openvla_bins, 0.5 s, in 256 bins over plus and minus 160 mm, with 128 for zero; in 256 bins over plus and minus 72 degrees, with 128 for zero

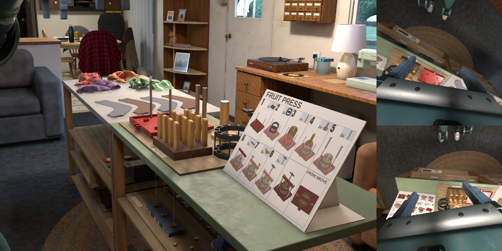R -199 -315 1081, -1 96 28, -69 -21 69, 110. L -437 -362 1356, -1 96 28, -69 -21 69, 110. Base. Camera 519, 1 -96 -28

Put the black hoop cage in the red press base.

128 128 128 128 128 128 255 128 128 128 128 128 128 255 158 153 111
